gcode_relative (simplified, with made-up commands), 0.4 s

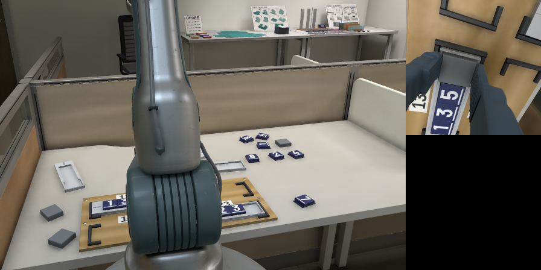R 377 -78 32, -11 2 -99, -98 18 11, 43. Base. Camera -401 147 532, 84 -38 -38, -41 -91 0

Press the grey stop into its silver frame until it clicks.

G91 G1 X0.2 Y0.0 Z3.2 A0.0 B0.0 C0.0 S40.0
